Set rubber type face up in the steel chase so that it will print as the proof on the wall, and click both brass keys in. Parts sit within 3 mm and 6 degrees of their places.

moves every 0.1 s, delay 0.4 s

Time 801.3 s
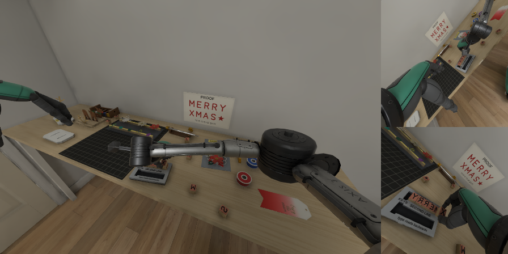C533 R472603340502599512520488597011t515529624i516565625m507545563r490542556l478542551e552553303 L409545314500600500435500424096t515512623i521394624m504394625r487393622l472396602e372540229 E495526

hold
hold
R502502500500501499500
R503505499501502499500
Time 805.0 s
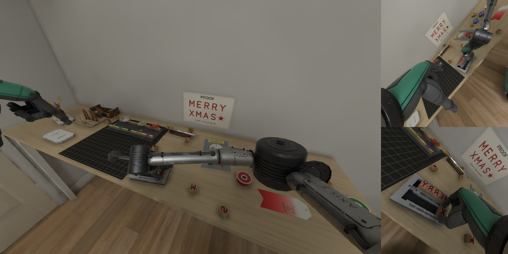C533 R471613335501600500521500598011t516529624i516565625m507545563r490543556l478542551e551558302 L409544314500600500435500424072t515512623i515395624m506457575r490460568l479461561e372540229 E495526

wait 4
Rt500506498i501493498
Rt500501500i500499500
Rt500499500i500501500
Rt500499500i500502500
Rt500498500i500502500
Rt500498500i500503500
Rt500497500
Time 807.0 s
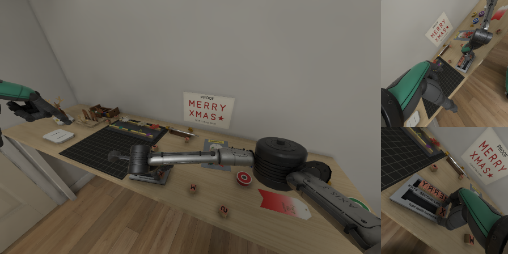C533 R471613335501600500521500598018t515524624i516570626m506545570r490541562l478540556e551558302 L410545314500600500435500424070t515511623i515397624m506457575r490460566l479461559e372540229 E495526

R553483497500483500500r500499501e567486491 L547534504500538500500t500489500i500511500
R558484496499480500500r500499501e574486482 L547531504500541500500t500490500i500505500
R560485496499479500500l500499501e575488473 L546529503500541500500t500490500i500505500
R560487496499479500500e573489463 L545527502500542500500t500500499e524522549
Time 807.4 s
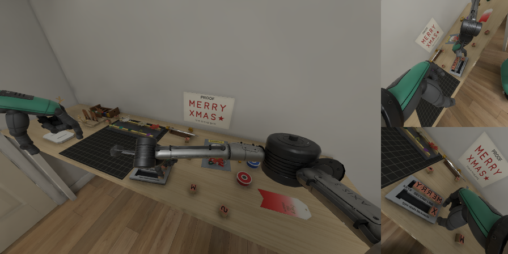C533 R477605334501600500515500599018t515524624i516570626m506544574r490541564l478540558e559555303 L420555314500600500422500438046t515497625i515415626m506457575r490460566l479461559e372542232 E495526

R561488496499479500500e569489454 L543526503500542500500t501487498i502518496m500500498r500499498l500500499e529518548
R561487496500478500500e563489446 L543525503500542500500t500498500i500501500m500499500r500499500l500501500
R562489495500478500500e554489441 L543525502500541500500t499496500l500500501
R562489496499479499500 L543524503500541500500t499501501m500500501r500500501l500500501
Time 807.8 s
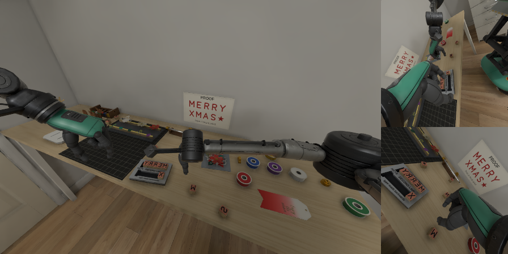C533 R500599333501600500489500599018t515524624i516570626m506544574r490540566l479540559e588550296 L438568316500600500401500489028t515484625i515425626m506457575r490460566l479461559e378552250 E495526

R562489496499480499500 L543524503501541501500e541494540
R561490497499480500500 L543525503501542501500e540480538
R561490496500481500500 L543524503501542500500e542472535
R560491496499482500500 L545525503500542500500e551472533
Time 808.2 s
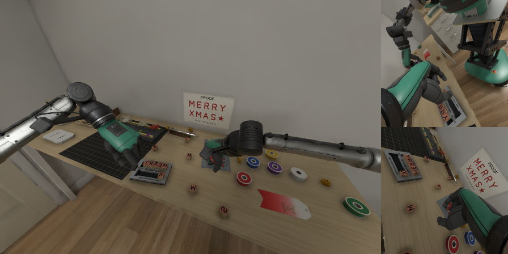C533 R527594331500600501456499590018t515524624i516570626m506544574r490540566l478539560e618544268 L458580317500600500415500553021t515479624i516429625m506456574r490459566l479461560e396560273 E495526

R555492496499485500500 L546525504500541500500e558473529
R548494497499489500500 L547527504500539500500e565480523
R537497497500493500500 L545526503500534500500e564487515
R526498498 L541523503501527500500e558495508
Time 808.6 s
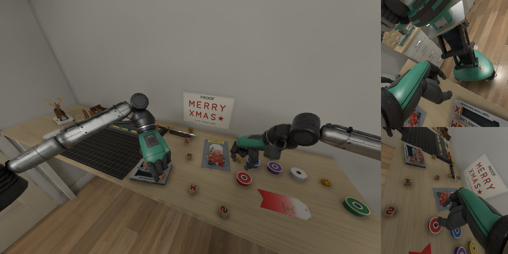C533 R550590329500600500436500577018t515524624i516570626m506544574r490540566l478539560e625542251 L473589318500600500453500589021t515479625i515428626m506457575r490460566l479461560e409554285 E495526

R515499498 L534519502501517500500e546505502
R507499500 L525514502501508499500e531510499
R501499500 L515509501
hold
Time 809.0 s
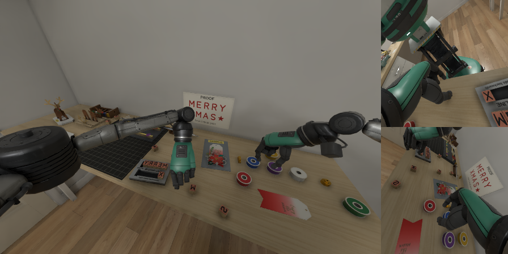C533 R569587328499600500424499565018t515524624i516570626m506544574r490540566l478539560e628540239 L493600320500600499506501600021t515479625i515428626m506457575r490460566l479461560e435546294 E495526

L501501500
hold
hold
hold
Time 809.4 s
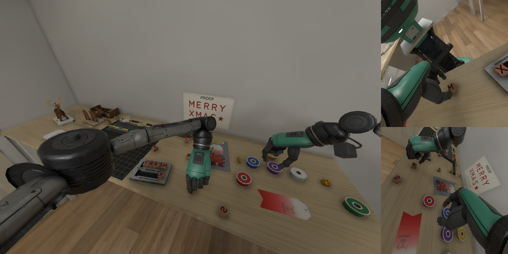C533 R574587328499600500424499565018t515524624i516570626m506544574r490540566l478539560e628540237 L504607321500600500522500598021t515479625i515428626m506457574r490460566l479461560e450548294 E495526

L499501501500500501500
L499504503500501501500
L499510502
L500513501t500495500i500503500
L500513500t500493500i500505500
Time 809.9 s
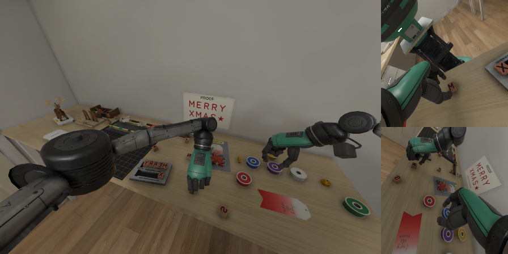C533 R574587328500600500424500565018t515524624i516570626m506544574r490540566l478539560e628540237 L504607321500600500521500598021t515479625i515428626m506457574r490460566l479461560e450548294 E495526

L500509500t500493500i500506500
L500505500t500494500i500506500
L500502500t500495500i500506500
Lt500498499i500503499
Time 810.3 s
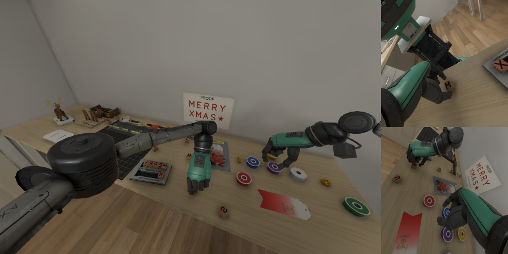C533 R574587328500600500424500565018t515524624i516570626m506544574r490540566l478539560e628540237 L504612322499600500522500597017t515475625i515430626m506457574r490460566l479461560e452551294 E495526

Lt501494498i501507498m500500498r500500498l500500498
Lt501489496i501511496m500500497r500500497
Lt501488497i501511497m500500497l501500497
L500499499t501488497i501511497m500500497r500500497
L500494499m500500497r500500497l501499497
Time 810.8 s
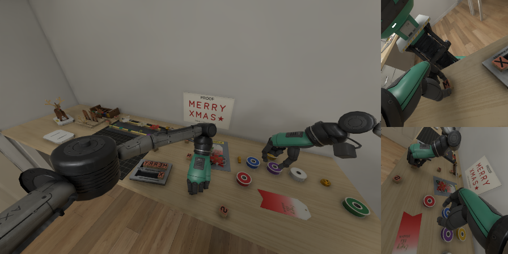C533 R574587328500600500424500565018t515524624i516570626m506544574r490540566l478539560e628540237 L504613322499600500522500597011t515472625i515434626m506457574r490460566l479461559e452551294 E495526

L499488500500499500500m500500497r500500497
L497485502500495500500m500500497r500500497l500500498
L493485503499489500500m500500497r500500497l500500498
L489487503499480500500
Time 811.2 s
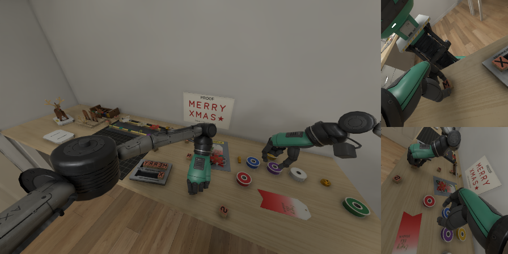C533 R574587328500600500424500565018t515524624i516570626m506544574r490540566l478539560e628540237 L504613322499600500522500597010t515471624i515435625m506456570r490460562l479461556e452551294 E495526

L487489504499471499500m500500497r500499497l500499498e468497501
L485492505499464499500e461498499
L484493506499461499500e456500495
L484494506499459499500m500499498r499499499l500499499e453502492
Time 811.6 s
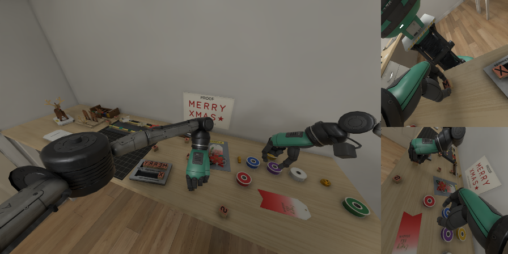C533 R574587328500600500424500565018t515524624i516570626m506544574r490540566l478539560e628540237 L502607323499600500512500599010t515471624i515435625m506456567r490460559l479460554e449550294 E495526

L484495505499459499500e451502488
L484496505499459498500e451501485
L484496505500459498500t500488497i502512497r500498499
L484497505500458498500
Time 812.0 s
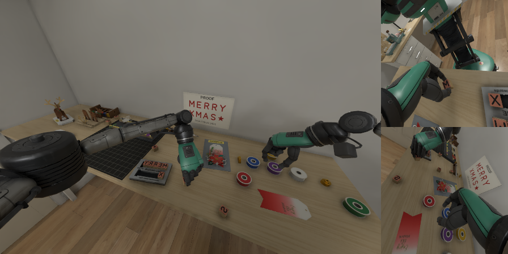C533 R574587328500600500424500565018t515524624i516570626m506544574r490540566l478539560e628540237 L496604325500600498462502592010t515471624i515435625m506456564r490459557l479459552e434549294 E495526

L485498505500459498500
L485498505500459498500e462495475
L484497505500459498500e464488474
L484497505500459498500
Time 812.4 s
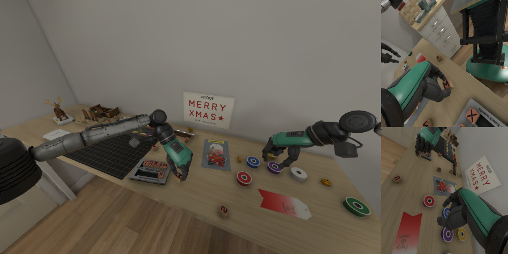C533 R574587327500600500424500565018t515524624i516570626m506544574r490540566l478539560e628540237 L490602327503600498417503556011t515471624i515435625m506455563r490457556l478458551e415549288 E495526

L484499505501459498500
L484499506501459498500
L484499505501459498500
L484499505501459498500
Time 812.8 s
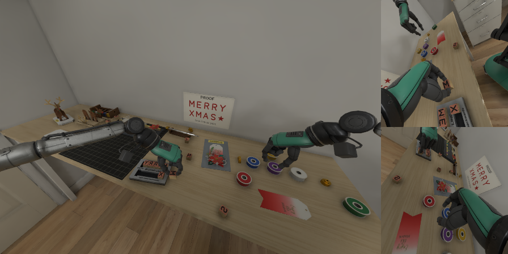C533 R574587327500600500424500565018t515524624i516570626m506544574r490540566l478539560e628540237 L483601329505600501400505493011t514471624i515435625m506455563r490457556l478458551e395546275 E495526

L484500505501459499500
L483501506502459499500
L482501507502459499500e499503498
L483502508502464499500
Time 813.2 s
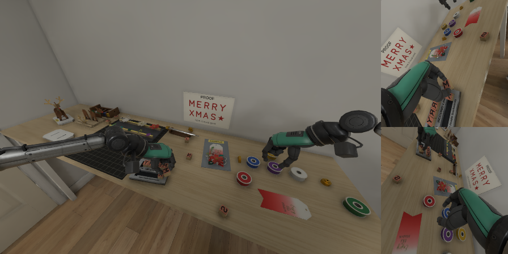C533 R574587327500600500424500565018t515524624i516570626m506544574r490540566l478539560e628540237 L477601331506600504417507445011t514471624i515435625m506455563r490457556l478458551e388542268 E495526

L484503507501471500500
L486506506501482500500
L488507504500491500500
L492505503500496501500
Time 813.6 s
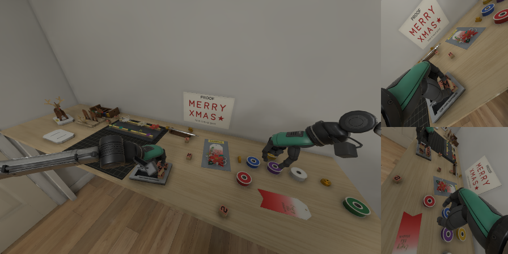C533 R574587328500600500424500565018t515524624i516570626m506544574r490540566l478539560e628540237 L470602334504600509459510409011t514471624i515435625m506455563r490457556l478458551e385542265 E495526

hold
hold
hold
hold
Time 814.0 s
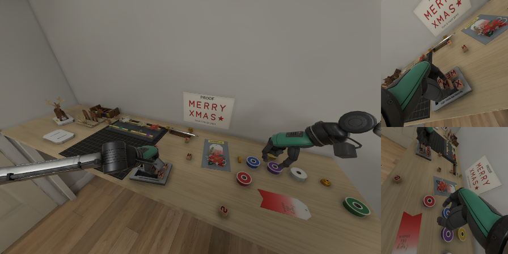C533 R574587328500600500424500565018t515524624i516570626m506544574r490540566l478539560e628540237 L464604336502599510481510402011t514471624i515435625m506455563r490457556l478458551e386544265 E495526

L501503498501499498500
L502507497501498496500
L502510497
L502509499
L502509500
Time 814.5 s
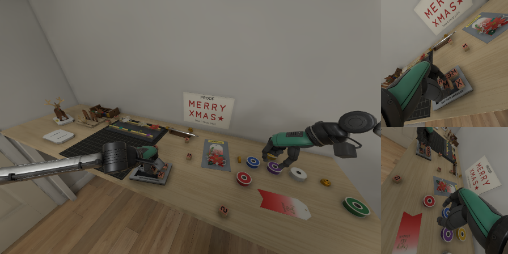C533 R574587328500600500424500565018t515524624i516570626m506544574r490540566l478539560e628540237 L464605337502599511482511402011t514471624i515435625m506455563r490457556l478458551e386545265 E495526

L501507500
L500504498
L499502497
L499501498497499500500
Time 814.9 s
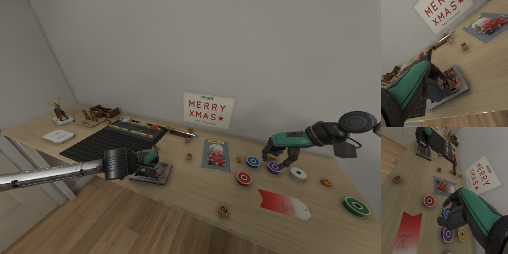C533 R574587328500600500424500565018t515524624i516570626m506544574r490540566l478539560e628540237 L465609336504599511484512402011t514471624i515435625m506455563r490457556l478458551e386547265 E495526

L500502501494499501500t502489497
L502503502491500502500e506493510
L502504502491500502500
L502503502
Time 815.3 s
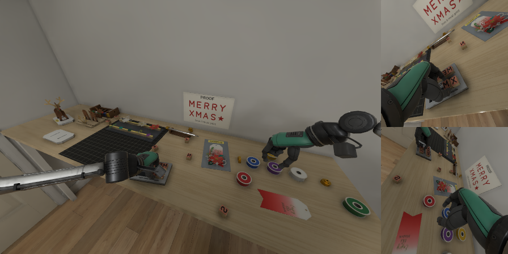C533 R574587328500600500424500565018t515524624i516570626m506544574r490540566l478539560e628540237 L465610335504599511484512402010t514470624i515434625m506455563r490457556l478458551e386548265 E495526

L502502501
L501501500
hold
hold
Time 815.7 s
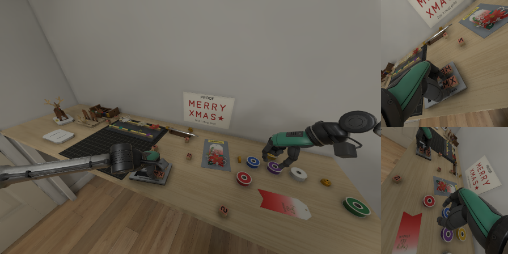C533 R574587327500600500424500565018t515524624i516570626m506544574r490540566l478539560e628540237 L465611336502600500484500401010t515470624i515434626m506455563r490457556l478458551e388546268 E495526

hold
E504501
E524503
E552506
E577509
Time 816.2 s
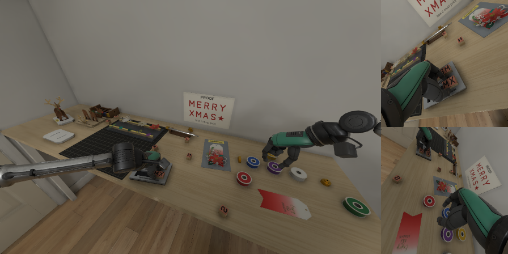C533 R574587327500600500424500565018t515524624i516570626m506544574r490540566l478539560e628540237 L466612336502600500485500401011t514470624i515434626m506455563r490457556l478458551e389546269 E495526

E584510
E567508
hold
hold
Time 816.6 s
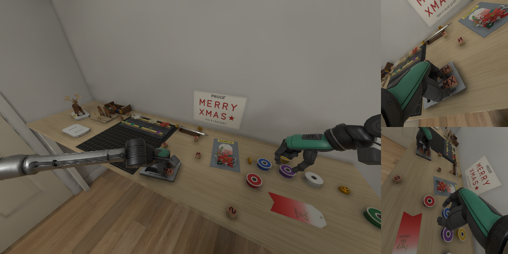C534 R584587319500600500432500573018t515524624i516570626m506544574r490540566l478539560e628539223 L478612339502600500474500404011t514470624i515434626m506455563r490457556l478458551e394546281 E501527

hold
hold
hold
hold
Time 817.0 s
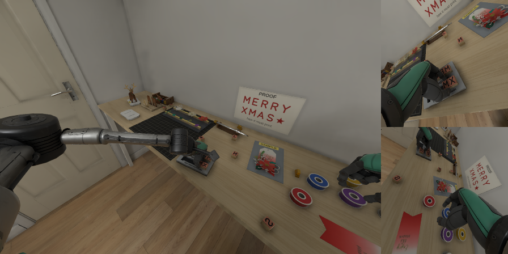C536 R605586293500600500453500588018t515524624i516570626m506544574r490540566l478539560e622539189 L508611341502600499449500414011t514470624i515434626m506455563r490457556l478458551e412545307 E517529

Li502512497
Lt501495499i501506499
Lt500501500i500499500
hold
Lt500502500i500498500
Lt500502500i500498500
Lt500503500i500497500
Lt500503500i500498500m500500502r500501501l500501501
Lm500501506r500500503l500502504
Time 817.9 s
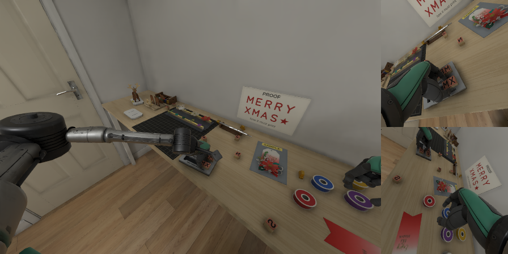C536 R606586292500600500454500589018t515524624i516570626m506544574r490540566l478539560e622539188 L509611341502600499448500414013t514472624i515433626m506455563r490457556l478458551e413545308 E517529

Lt501502500r500501504l500501503
Lt501501500m500500506r500503505l501501505
L500496500m500500505r500502506l501501504
L500489500m500500505r500500504l501501504
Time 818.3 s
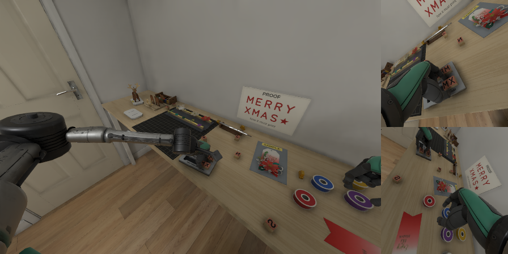C536 R606586292500600500454500589018t515524624i516570626m506544574r490540566l478539560e622539188 L509611341502600499448500414017t514475624i515430626m506455564r490457556l478459552e413545308 E517529

L500482500r500499503l500500502
L500476500r500500502l500500502
L499478500l500500501
L500482500
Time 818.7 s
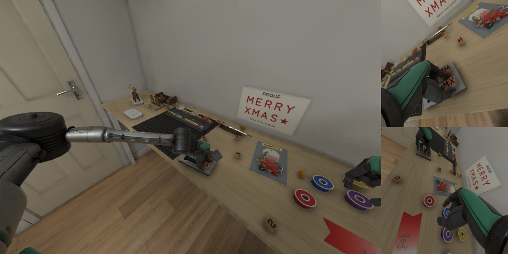C536 R606586292500600500454500589018t515524624i516570626m506544574r490540566l478539560e622539188 L509610341502600499448500414018t515476624i515430626m507456572r490460563l479461557e413545308 E517529

L500490500
L500495500e500494500
hold
hold
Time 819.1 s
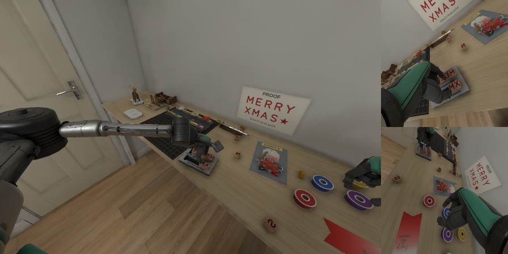C536 R606586292500600500454500589018t515524624i516570626m506544574r490540566l478539560e622539188 L509602341502600499448500415018t515476624i515430626m507456574r490459565l478461560e412542308 E517529

hold
B501502497
B503508487
B506516474
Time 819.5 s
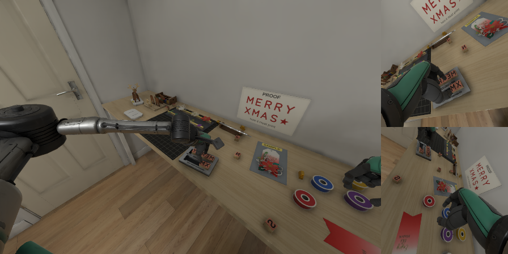C536 R606586292500600500454500589018t515524624i516570626m506544574r490540566l478539560e622539188 L509600341502600499448500415018t515476624i515430626m507456574r490459566l478461560e412540308 E517529

B510523461
B514530450
B517536440
B519541431
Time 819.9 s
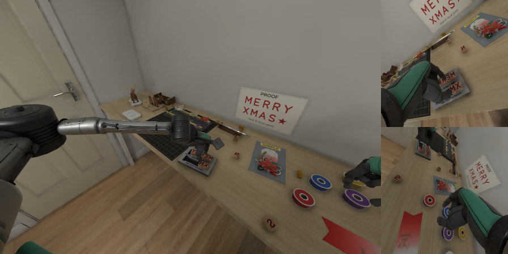C536 R606586292500600500454499589018t515524624i516570626m506544574r490540566l478539560e622539189 L509600341501600499448500415018t515476624i515430626m507456574r490459566l478461560e411540307 E517529

B521544425
B522547420
B523548419
B523547419
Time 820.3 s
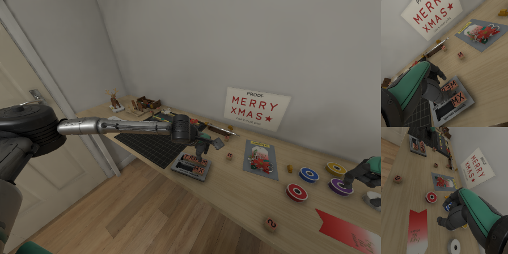C536 R606586292500600500454499589018t515524624i516570626m506544574r490540566l478539560e624539190 L509600341502600499448500415018t515476624i515430626m507456574r490459566l478461560e411540305 E517529

B522545422
B520543427
B518539435
B515533444
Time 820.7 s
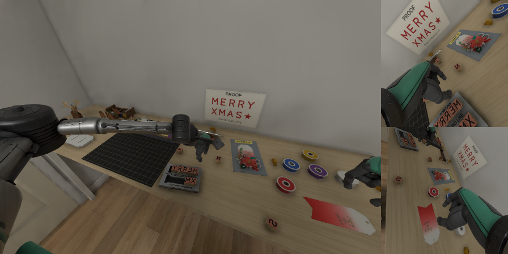C536 R606586292500600501454499589018t515524624i516570626m506544574r490540566l478539560e625539190 L509600341502600499448500415018t515476624i515430626m507456574r490459566l478461560e411540304 E517529

B512527455
B509520467
B505512480
hold
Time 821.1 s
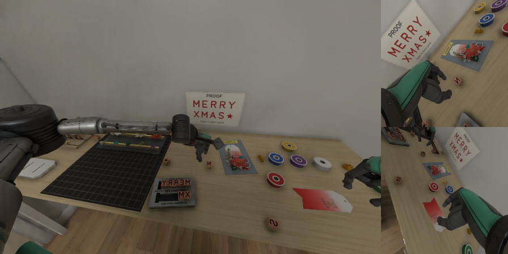C536 R606586292500600500454500589018t515524624i516570626m506544574r490540566l478539560e624539189 L509600341502600499448500415018t515476624i515430626m507456574r490459566l478461560e412540305 E517529

hold
L501499498
hold
hold
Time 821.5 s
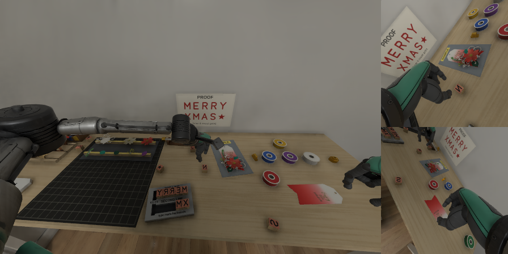C536 R606586292500600500454500589018t515524624i516570626m506544574r490540566l478539560e623539188 L509600341502600499448500415018t515476624i515430626m507456574r490459566l478461560e412540307 E517529

hold
hold
hold
L491498502t500501500
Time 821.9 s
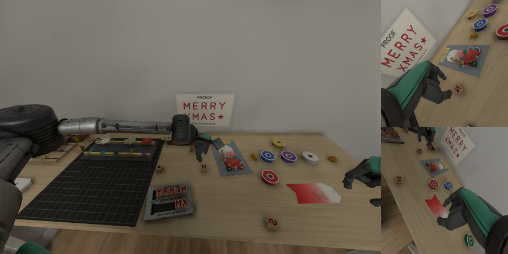C536 R606586292500600500454499589018t515524624i516570626m506544574r490540566l478539560e622539188 L509600341502600499448500415018t515476624i515430626m507456574r490459566l478461560e411540308 E517529

L479498506t500503500i500498499
L465497511501500502500
L454497515502499503500i500498500
L445496517503499505500
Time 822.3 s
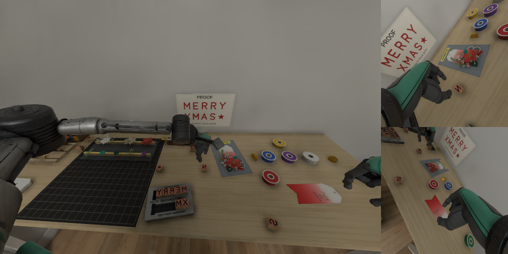C536 R606586292500600500454500589018t515524624i516570626m506544574r490540566l478539560e622539188 L509600341502600499448500415018t515476624i515430626m507456574r490459566l478461560e412540308 E517529

L439497519503499506500
L437498519503499507500
L437499519504498507500
L437499520504498507500
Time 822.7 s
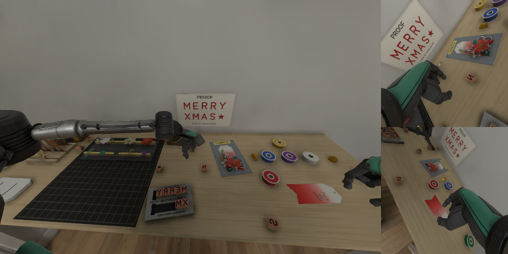C536 R606586292500600500454500589018t515524624i516570626m506544574r490540566l478539560e622539188 L493599346499600501449500414022t515479624i515427625m507456574r490459566l478461560e402540302 E517529

L437499520504498507500
L437500520504498508500
L438501519504498508500
L437501519504499508500
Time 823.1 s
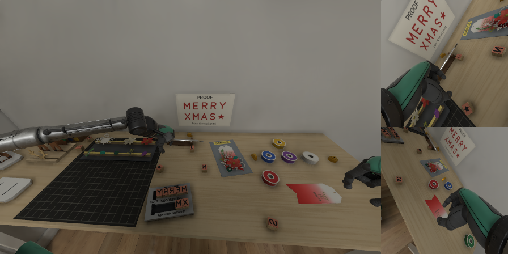C536 R606586292500600500454500589018t515524624i516570626m506544574r490540566l478539560e622539188 L464598355489599507451500413022t515479624i515427626m507456574r490459566l478461560e386541286 E517529

L437501519504499508500
L437501520504498508500
L438501520504498508500
L438502519504498508500
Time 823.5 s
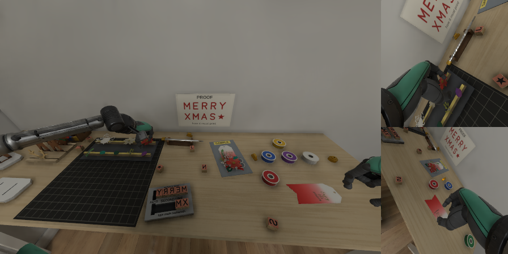C536 R606586292500600500454500589018t515524624i516570626m506544574r490540566l478539560e622539188 L441598363479597511452500412022t515479624i515427626m507456574r490459566l478461560e381541277 E517529

L437502519504499507500
L437503520504499507500
L437503520504498507500
L438504519503498507500
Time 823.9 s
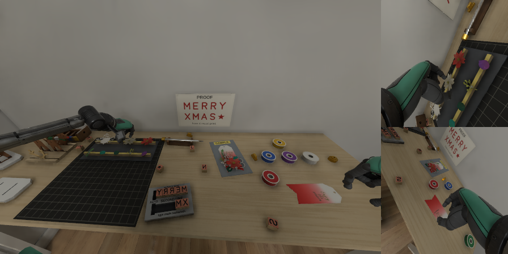C536 R606586292500600500454500589018t515524624i516570626m506544574r490540566l478539560e622539188 L415599371469594516454500411022t515479624i515427626m507456574r490459566l478461560e378541270 E517529

L438505519503499507500
L438505519503499507500
L440506519503499506500
L446507517502499504500
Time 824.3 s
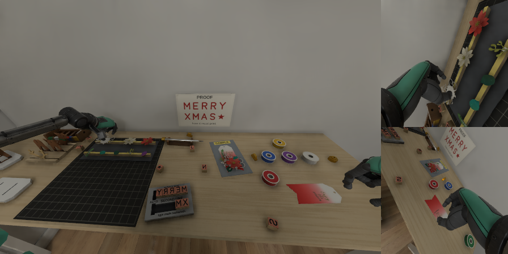C536 R606586292500600500454500589018t515524624i516570626m506544574r490540566l478539560e622539188 L389600380460589520456500410022t515479624i515427626m507456574r490459566l478461560e378541269 E517529

L455508515502500503500e510502522
L467506511501500502500e510500519
L478503508e509500514
L490503503
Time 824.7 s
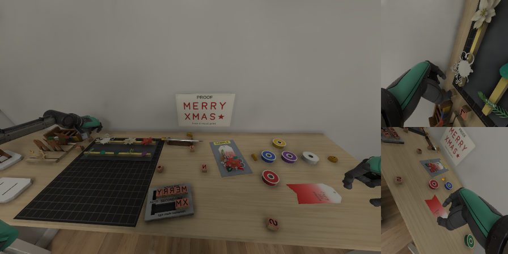C536 R606586292500600500454500589018t515524624i516570626m506544574r490540566l478539560e622539188 L361603388452585522458500409022t515479624i515427626m507456574r490459566l478461560e381542276 E517529

L497501501
hold
hold
hold
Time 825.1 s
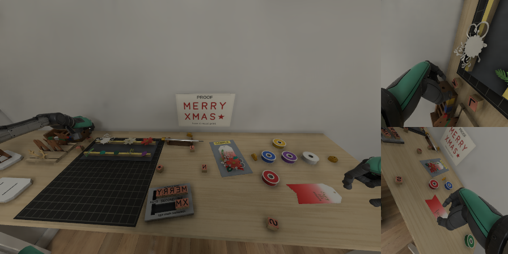C536 R606586292500600500454500589018t515524624i516570626m506544574r490540566l478539560e622539188 L350605392451584523458500409022t515479624i515427626m507456574r490459566l478461560e384543282 E517529

L503506500500499500500
L504511500500497499500
L503515500
L501515500500499500500t500497500i500503500
L500513500t500495500i500505500
